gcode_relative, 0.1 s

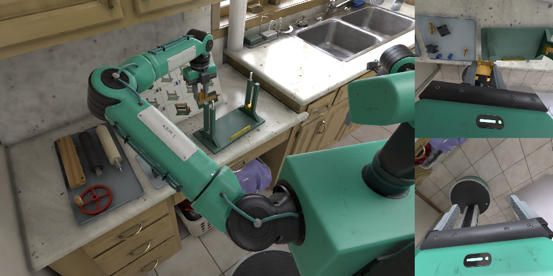R 364 -251 279, 0 0 -100, 0 -100 0, 110. L 625 250 258, -1 0 -100, 29 -96 0, 29. Base. Camera -145 378 856, 67 -13 -73, -20 -98 0

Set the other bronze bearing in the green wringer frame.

T2 G91 G1 X-2.9 Y-9.6 Z2.1 A0.2 B-0.2 C2.5 S24.6
